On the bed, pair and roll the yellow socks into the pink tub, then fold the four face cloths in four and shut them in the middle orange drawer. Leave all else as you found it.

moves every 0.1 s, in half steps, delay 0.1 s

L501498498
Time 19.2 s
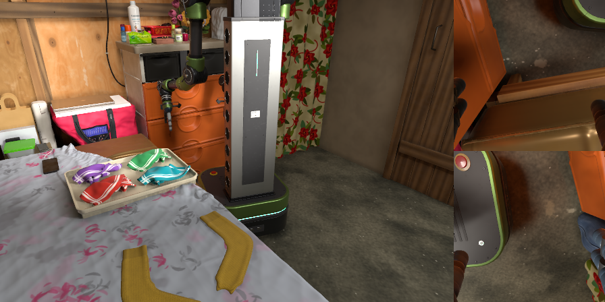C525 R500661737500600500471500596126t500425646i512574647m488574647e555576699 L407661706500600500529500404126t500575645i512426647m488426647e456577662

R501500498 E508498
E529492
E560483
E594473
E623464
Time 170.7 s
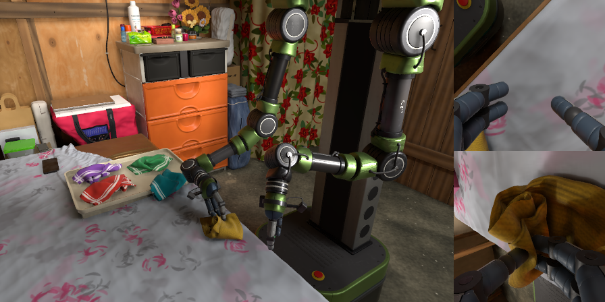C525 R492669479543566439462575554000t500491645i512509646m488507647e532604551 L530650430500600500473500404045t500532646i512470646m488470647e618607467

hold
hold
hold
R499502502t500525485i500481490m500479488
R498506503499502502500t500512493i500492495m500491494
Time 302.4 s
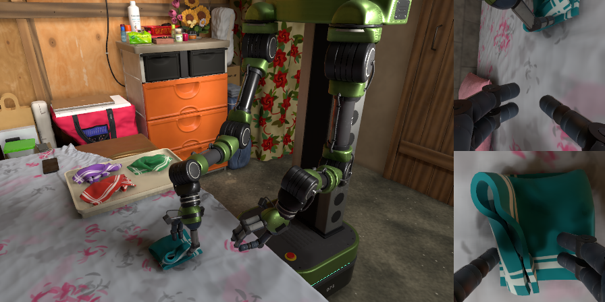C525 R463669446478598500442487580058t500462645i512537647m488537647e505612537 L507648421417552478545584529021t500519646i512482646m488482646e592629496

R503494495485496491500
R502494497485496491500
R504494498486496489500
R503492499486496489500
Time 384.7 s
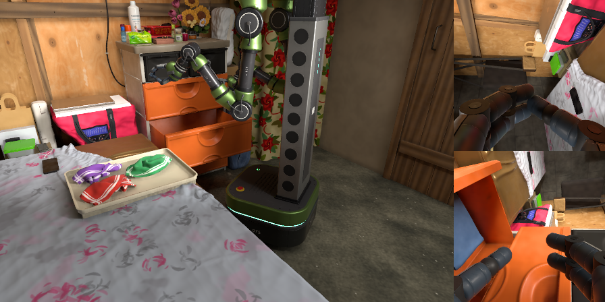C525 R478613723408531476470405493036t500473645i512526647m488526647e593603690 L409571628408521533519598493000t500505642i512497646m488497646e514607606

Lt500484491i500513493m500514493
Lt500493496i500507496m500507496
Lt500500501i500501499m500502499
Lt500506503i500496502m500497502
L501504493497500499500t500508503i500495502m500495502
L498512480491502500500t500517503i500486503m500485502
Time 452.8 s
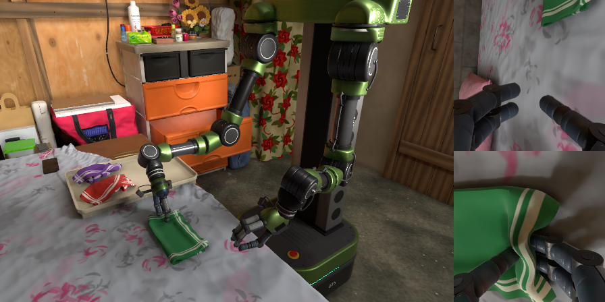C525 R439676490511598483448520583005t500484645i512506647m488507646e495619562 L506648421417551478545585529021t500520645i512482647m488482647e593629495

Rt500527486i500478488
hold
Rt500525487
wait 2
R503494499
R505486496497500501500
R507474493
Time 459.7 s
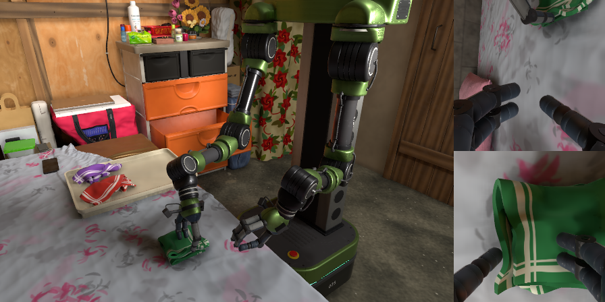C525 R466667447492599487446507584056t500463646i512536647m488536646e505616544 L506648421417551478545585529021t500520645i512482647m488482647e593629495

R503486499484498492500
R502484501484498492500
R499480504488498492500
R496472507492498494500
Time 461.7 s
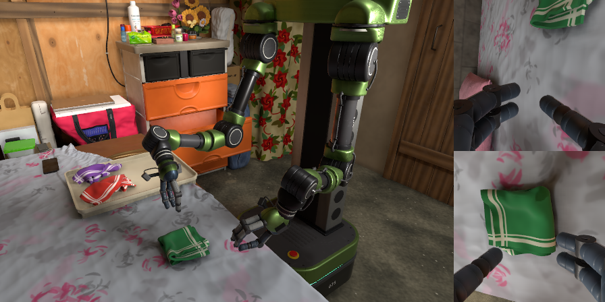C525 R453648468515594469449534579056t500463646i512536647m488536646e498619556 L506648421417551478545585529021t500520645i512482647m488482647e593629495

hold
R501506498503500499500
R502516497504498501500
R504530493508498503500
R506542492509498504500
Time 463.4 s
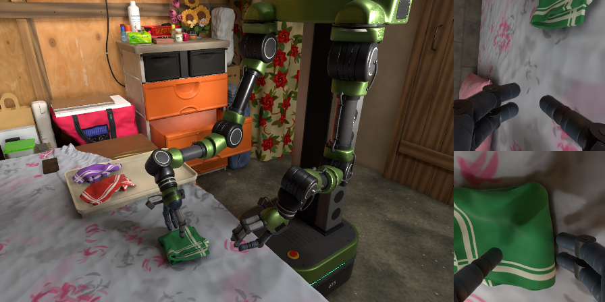C525 R455671464511598484446520582056t500463646i512536647m488536646e498616551 L506648421417551478545585529021t500520645i512482647m488482647e593629495

R502522501
hold
hold
hold
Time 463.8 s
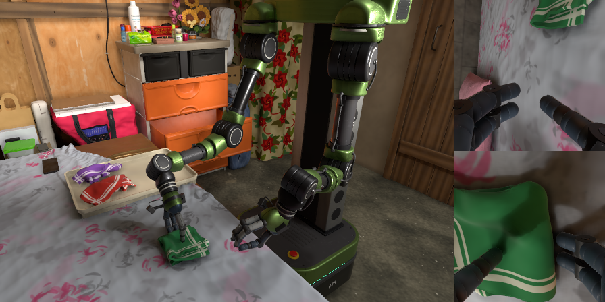C525 R455674464511598484446520582056t500463646i512536647m488536646e498616551 L506648421417551478545585529021t500520645i512482647m488482647e593629495

hold
R501500503
R502502501
hold
R500502500
R500502500
R500504500
hold
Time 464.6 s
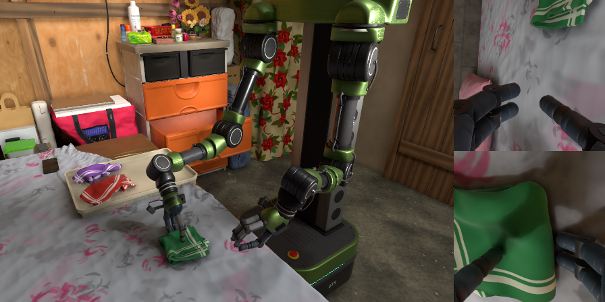C525 R455675464511598484446519582056t500463646i512536646m488536646e498616551 L506648421417551478545585529021t500520645i512482647m488482647e593629495

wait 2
R502502501498500499500t500505500i500495500m500495500
R503502499494500498500
R503500499491500496500t500505500
R503500499487500494500t500505500i500495500m500495500
R502500501488500492500t500505500i500496501
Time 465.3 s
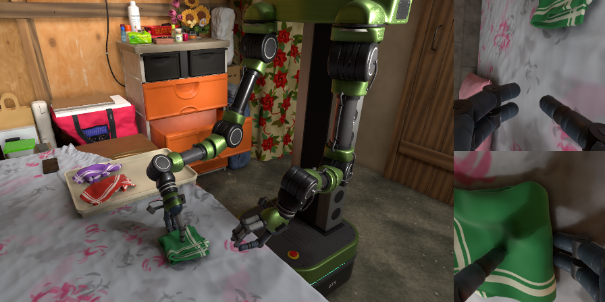C525 R455675464512597481446522581048t500466646i512532646m488532646e498617552 L506648421417551478545585529021t500520645i512482647m488482647e593629495

R502502501487500491500t500505500i500496501m500496501
R503502499488500492500t500506499i500496500m500496500
R503504499488500492500t500506500i500495500m500495500
R503504499488500492500t500506500i500495500m500495500
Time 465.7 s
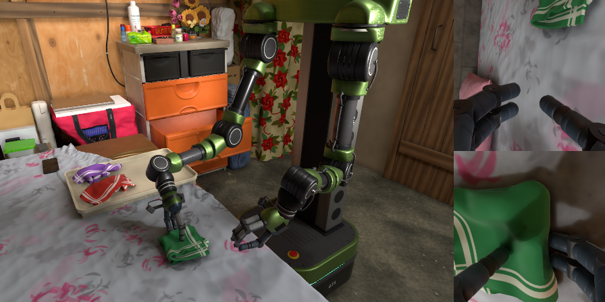C525 R455674464516595475448530580038t500472645i512527646m488527646e497617553 L506648421417551478545585529021t500520645i512482647m488482647e593629495

R503502499487500491500t500505500i500496500m500496500
R503502499487500491500t500505500i500496501m500496501
R503502499487500491500t500506500i500496501m500496501
R501504498487500491500i500496500m500496500
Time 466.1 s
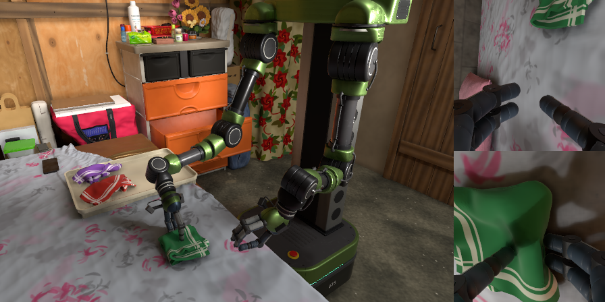C525 R455675463521593469449538577028t500477646i512522647m488522646e497617554 L506648421417551478545585529021t500520645i512482647m488482647e593629495

R503504499487500491500t500506500i500495500m500495500
R503504499487500494500t500507500i500494500m500495500
R503504499487500494500t500507499m500495500
R503504499488500492500t500502499i500494500m500495500
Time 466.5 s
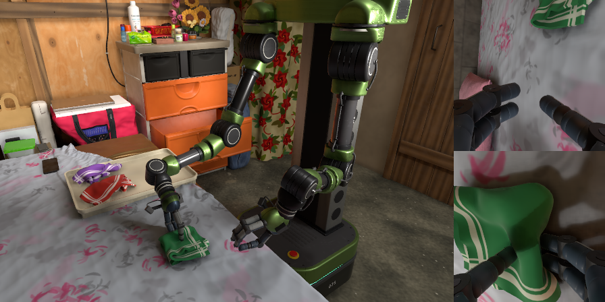C525 R456675463525589462451545575021t500480647i512518647m488518647e496617554 L506648421417551478545585529021t500520645i512482647m488482647e593629495

R503506499487500491500i500493500m500494500
R503506499487500491500
R503504499487500491500i500493500m500494500
R503504499490500493500i500498499m500494500
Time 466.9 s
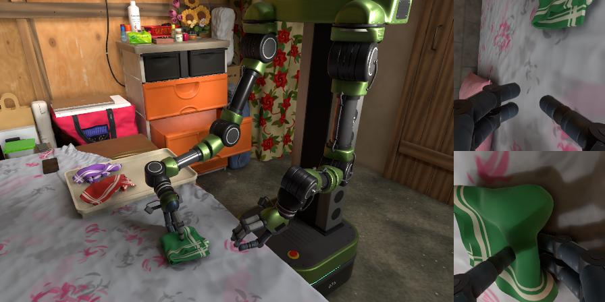C525 R456675462529585456453552571020t500477647i512514648m488514647e495617555 L506648421417551478545585529021t500520645i512482647m488482647e593629495

Rt500504499m500493499
R502502501m500492499
Rt500505498i500497499m500497498
Rt500515494i500489496m500489495
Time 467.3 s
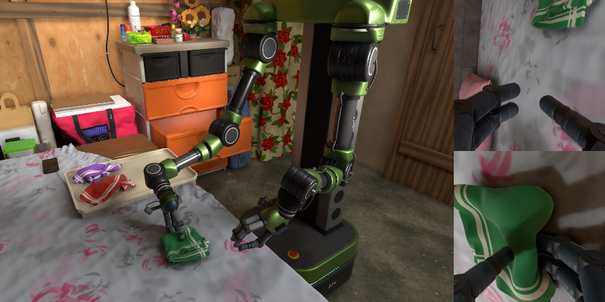C525 R456675462531583453454556569019t500476647i512514647m488512648e494617555 L506648421417551478545585529021t500520645i512482647m488482647e593629495

Rt500526489i500481492m500482491
Rt500532485i500476489m500476488
hold
Rt500527486
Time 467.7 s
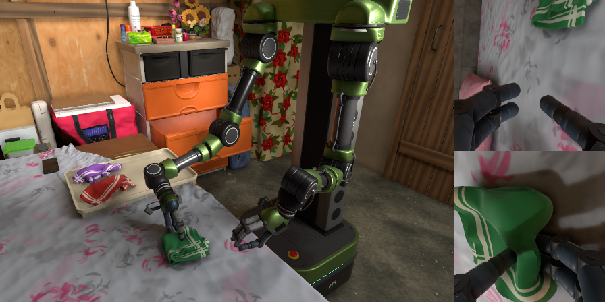C525 R456675462531583453454556569009t500484644i512510646m488509646e494617555 L506648421417551478545585529021t500520645i512482647m488482647e593629495

Rt500524488
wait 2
R500494500 L502494501
R500482500e498480499 L502482501e498482499
R502462501e498464499 L502462501e498464499
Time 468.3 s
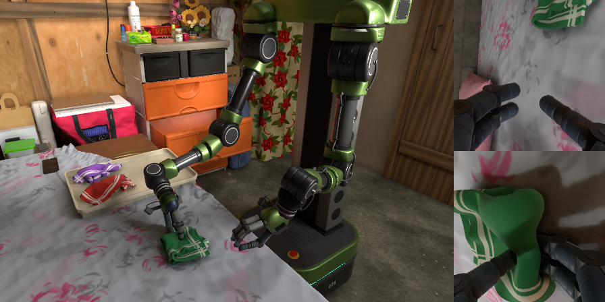C525 R456675462531583454454556569008t500484644i512510646m488509646e494616555 L506647421417552478545585529021t500520645i512482647m488482647e593629495

R502444501e500448500 L500444500e498448496
R502434501e500444500 L502434501e498444496
R501434503e500444500 L502434501e498444496
R499444502e497442498 L502444501e498444499
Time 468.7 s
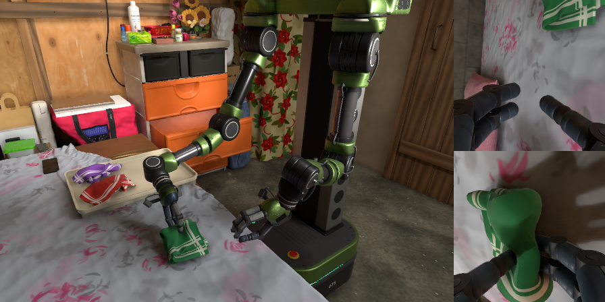C525 R456665462531583454454556569008t500484644i512510646m488509646e495608555 L507637421417552478545585529021t500520645i512482647m488482647e593620495

R501462503e495450497 L500462500e502452501
hold
R502492501
hold
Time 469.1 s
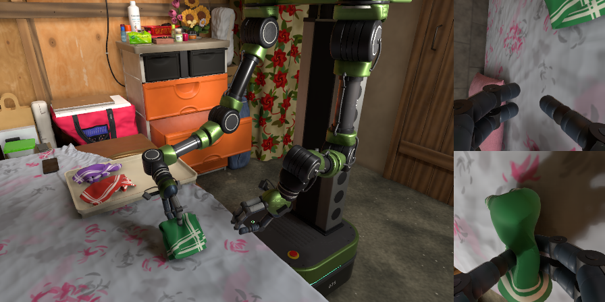C525 R456661462531583454454556569008t500484644i512510646m488509646e494602555 L506633421417552478545585529021t500520645i512482647m488482647e593614495

hold
hold
R504484498499500504500
R508470496503502509500
R514448493505502518500
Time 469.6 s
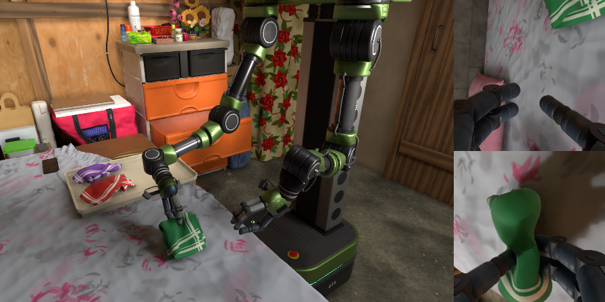C525 R456659462529584454453554570008t500484644i512510646m488509646e495603555 L506633421417552478545585529021t500520645i512482647m488482647e593614495

R521434495509504523500
R526420501507506529500
R527414511507510529500
R525416527501514527500
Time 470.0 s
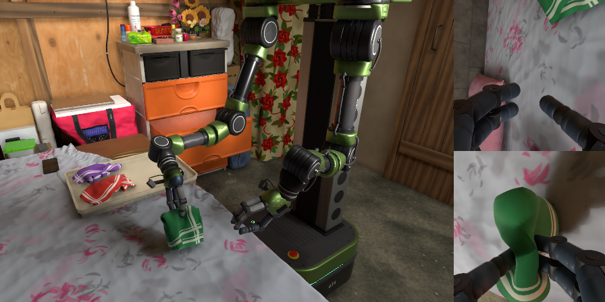C525 R459648462515589457448544573008t500484644i512510646m488509646e504607559 L506633421417551478545585529021t500520645i512482647m488482647e593614495

R523420544495518521500
R519430561492518516500
R517436572491518513500
R514444579489518512500
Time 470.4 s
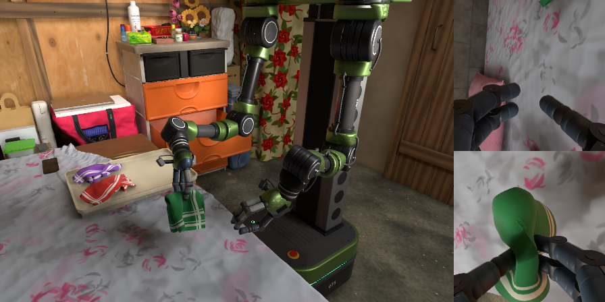C525 R462636470501588453451541577007t500485643i512510646m488509646e513611569 L506633421417551478545585529021t500520645i512482647m488482647e593614495

R514452584489518512500
R514458587489518512500
R515462589489518509500
R513466591487516508500
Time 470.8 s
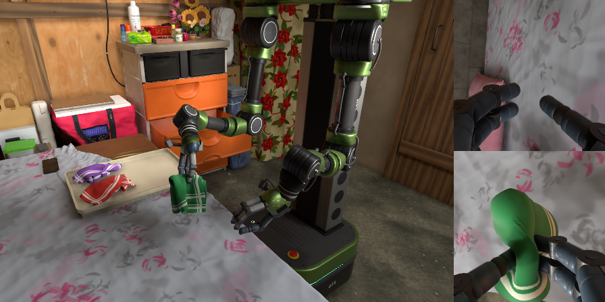C525 R464629483490585448456543579007t500485643i512510646m488509646e524614580 L506633421417551478545585529021t500520645i512482647m488482647e593614495

R515470592486514507500
R515474592486514507500
R515478592487512505500
R512482590488512507500
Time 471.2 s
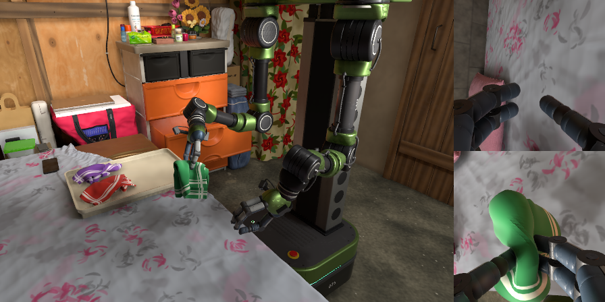C525 R466624498483580443460547579007t500485643i512510646m488508646e536614590 L506633421417551478545585529021t500520645i512482647m488482647e593614495

R511486584489512505500
R510492572489510505500
R508496556
R505498535496504502500
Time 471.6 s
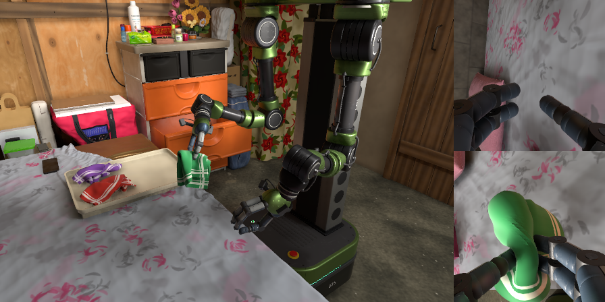C525 R467622510477576439463551578007t500485643i512509646m488508646e548612594 L506633421417551478545585529021t500520645i512482647m488482647e593614495

hold
hold
hold
hold
B500499498
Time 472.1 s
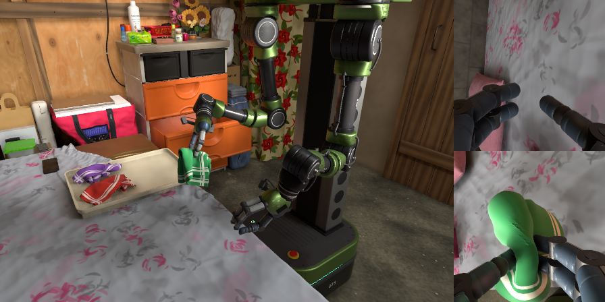C525 R467622512477576439464551578007t500485643i512509646m488508646e549612594 L506633421417552478545585529021t500520645i512482647m488482647e593614495

B500494490
B499486477
B498476462
B498468448
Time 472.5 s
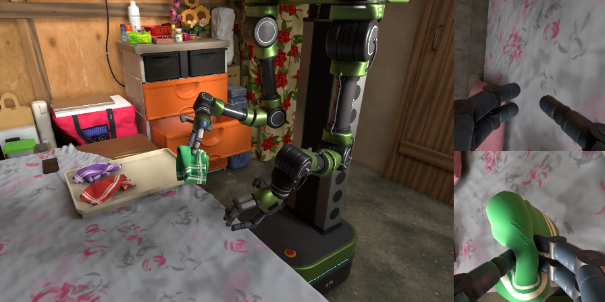C525 R462622524473576441468551580007t500485643i512509646m488508646e549612601 L496633430416551483546585526021t500520645i512482647m488482647e587614499

B497461437
B496457430
B495455427
B495455426
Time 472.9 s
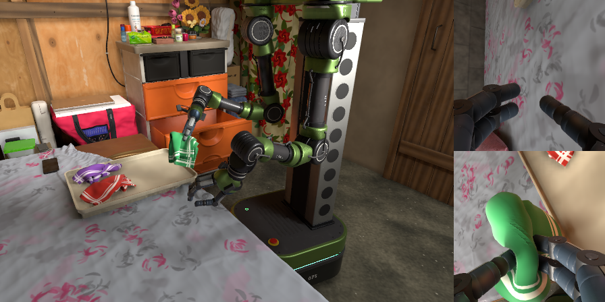C525 R451622563462576447485551585006t500485643i512509646m488508646e552612621 L465633465414552500551585516021t500520645i512482647m488482647e568614514

B496456428
B497460434
R502498500500502500500 B497466443
R502498498 B497473455
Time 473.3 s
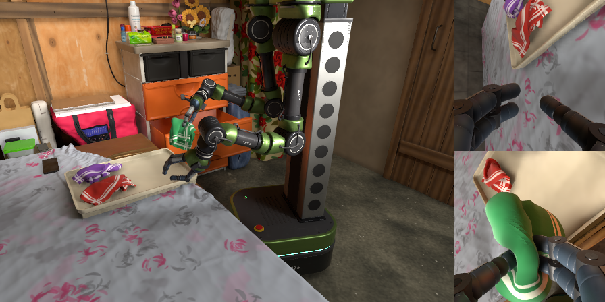C525 R447622603452576455502552586006t500485643i512509646m488508646e558612640 L443633504416552516553585506021t500520645i512482647m488482647e553614532

B499482469
B500491485
B502496492
B506495487
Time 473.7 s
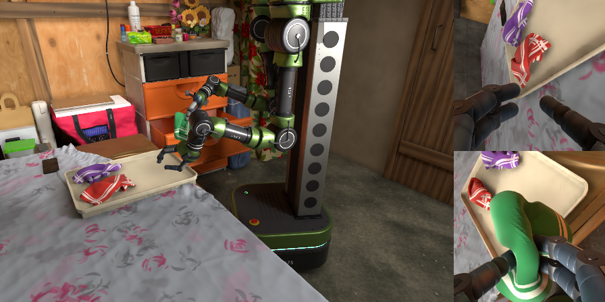C525 R448622615449576459507551586006t500486643i512509646m488508646e561612645 L437633516417552521553585503021t500520645i512482647m488482647e549614538

B511490473
B516485460
B521480449
B524476440
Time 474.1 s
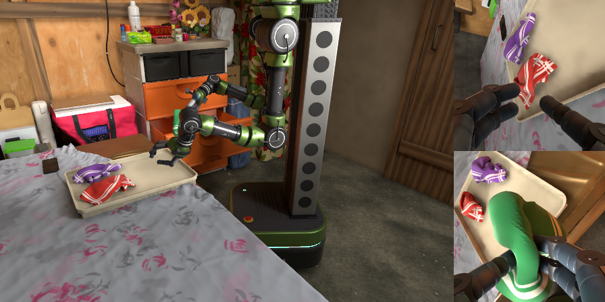C525 R445622633445576465516551584006t500486643i512509646m488508646e559612651 L423633535420551530553585497021t500520645i512482647m488482647e536614545

B527472432
B529470426
B530469422
B530469421
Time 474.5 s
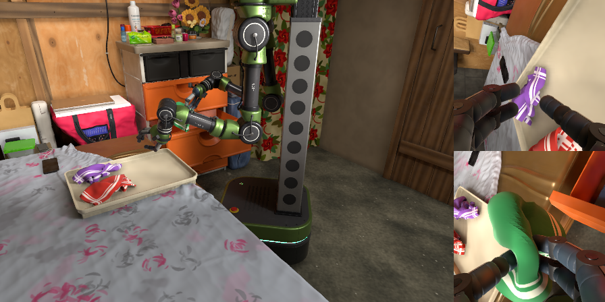C525 R443622669439576477534551579006t500486643i512509646m488508646e559612662 L401633578428552547551585486021t500520645i512482647m488482647e514614563

B530470423
B529471427
B526473433
B523477441
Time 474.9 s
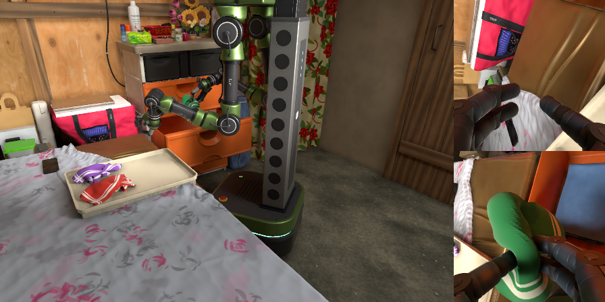C525 R449622705435576491550551570005t500486643i512509646m488508646e561612673 L389633626440552561547585475021t500520645i512482647m488482647e496614587

B519481451
B515486462
B510491475
B505496488
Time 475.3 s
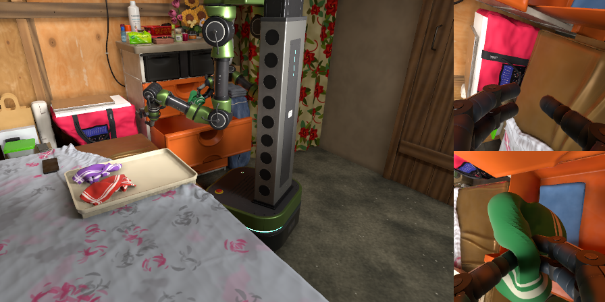C525 R456622724435576498558551563005t500486643i512509646m488508646e563612679 L387633652447552567544585470021t500520645i512482647m488482647e489614600

hold
hold
hold
hold
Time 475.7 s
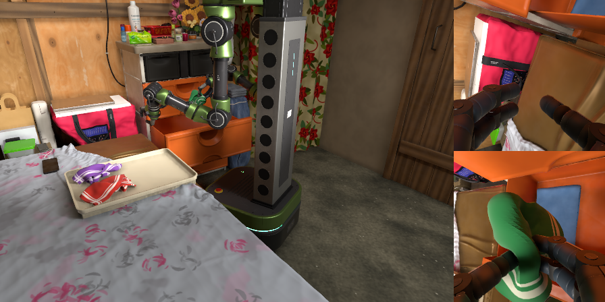C525 R456622724435576499558551563005t500486643i512509646m488508646e563612679 L387633653448551568544585470021t500520645i512482647m488482647e488614601

hold
hold
hold
hold
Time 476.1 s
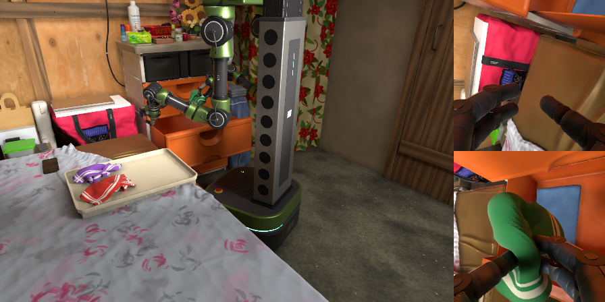C525 R456622724435576499558551563005t500486643i512509646m488508646e563612679 L387633653448551568544585470021t500520645i512482647m488482647e488614601

hold
hold
hold
R497510499497500499500
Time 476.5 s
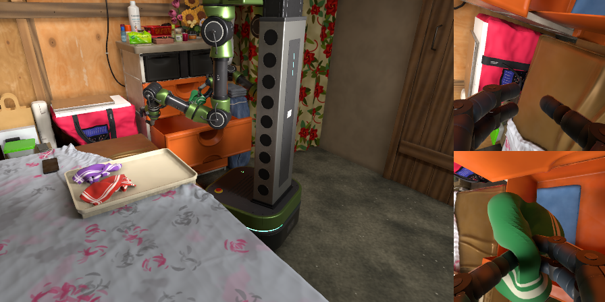C525 R456622724435576499558551563005t500486643i512509646m488508646e563612679 L387633653448552568544585470021t500520645i512482647m488482647e488614601

R493522500494500499500
R487540499489500498500
R483552499486500497500
R480564499482498495500
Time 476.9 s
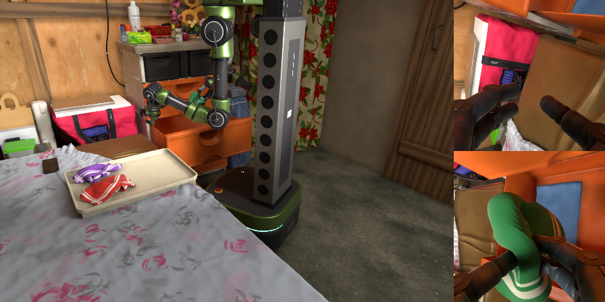C525 R454628724436576495559553561005t500486643i512509646m488508646e562612680 L387633653448552568544585470021t500520645i512482647m488482647e488614601

R480572499481498496500
R480576499478498496500
R483578499478498496500
R486580500478498496500
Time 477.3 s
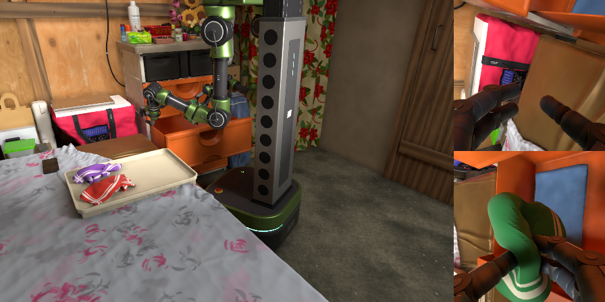C525 R451640724438577485559558555005t500486643i512509646m488508646e559613683 L387633653448552568544585469021t500520645i512482647m488482647e488614601

R487580499479498494500
R492582498479498494500
R494582499479500494500
R497582499479500494500
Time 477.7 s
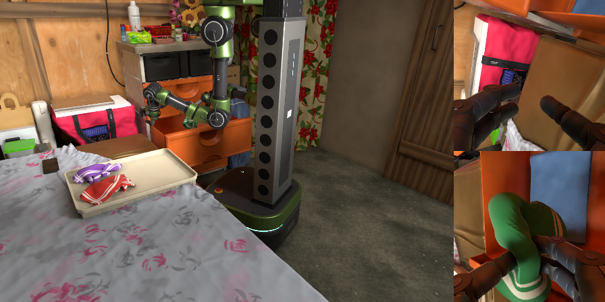C525 R449653723441577476561563549005t500486643i512509646m488508646e555614687 L387633653448552568544585469021t500520645i512482647m488482647e488614601

R500582500482500495500
R502580499485500496500
R503580498485500496500
R505580497487500494500
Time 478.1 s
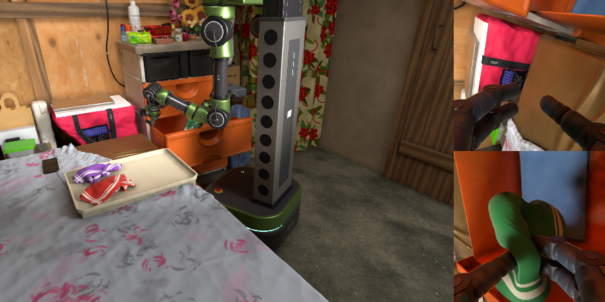C525 R449667723443576468562565543005t500486643i512508646m488508646e552614690 L387633653448552568544585469021t500520645i512482647m488482647e488614601

R507580496487500494500
R507578496487500494500
R507572496487500494500
R508560497489502495500
